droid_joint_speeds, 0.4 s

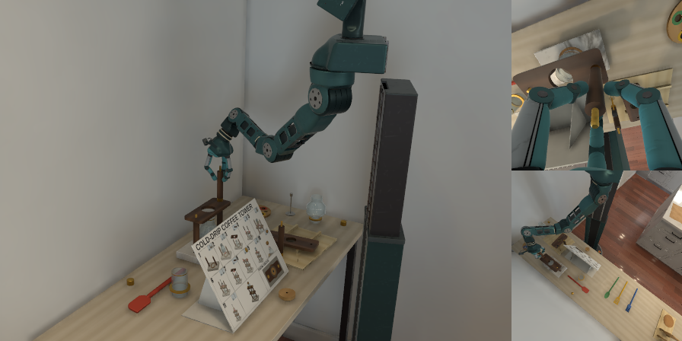R joints 49 41 66 37 -92 115, 476 -361 281, -1 0 -100, -93 -38 1, 26, tips 0 -22 152, 17 10 152, -19 11 152. Torso joints 811. Base. Camera 82 1689 1094, 12 -93 -35, -99 -14 3

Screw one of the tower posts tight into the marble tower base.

[0.01, 0.12, -0.24, 0.08, -0.21, -0.45, 0.97, 0.000, 0.039, -0.017, -0.046, -0.026, -0.027, 0.048, -0.028, -0.028, 0.000, 0.000, 0.000, 0.000]
